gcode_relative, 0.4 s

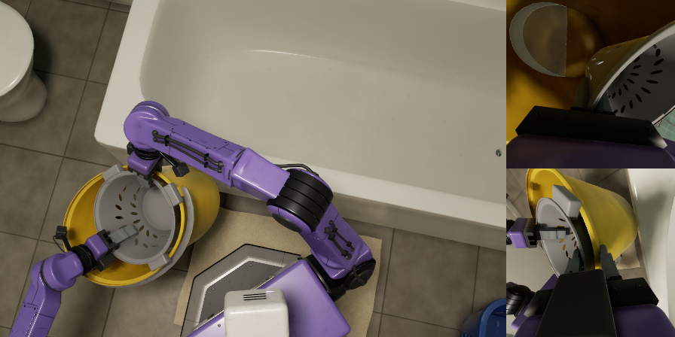R 474 12 631, -16 28 -95, 47 -82 -32, 35. L 410 140 514, 8 -76 -64, 9 -63 77, 12. Camera 168 -53 1715, 17 -13 -98, -55 -84 1

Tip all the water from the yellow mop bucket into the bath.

T1 G91 G1 X-1.7 Y2.7 Z27.8 A7.8 B-1.0 C-3.6 S0.0
T2 G91 G1 X10.2 Y19.9 Z48.2 A8.4 B-0.4 C-3.4 S0.2
